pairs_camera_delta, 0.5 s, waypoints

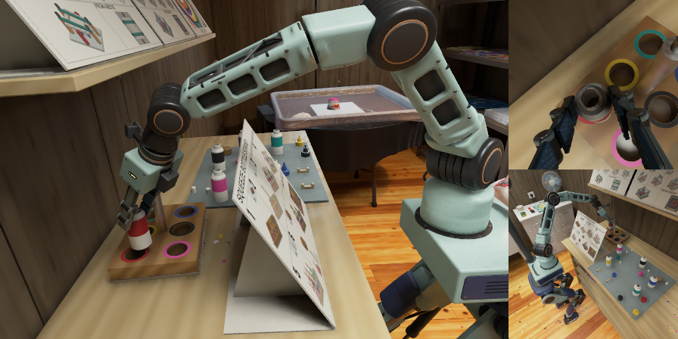R -249 94 716, -41 68 61, 48 -40 78, 43. Base. Camera 1342, -7 -91 -40

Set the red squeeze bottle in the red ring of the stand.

position x=-14 y=+4 z=-5 rotation rx=-0.3 ry=-2.6 rz=+0.2 grip=-2 | base forward=+0 left=+0 turn_left=+0.0
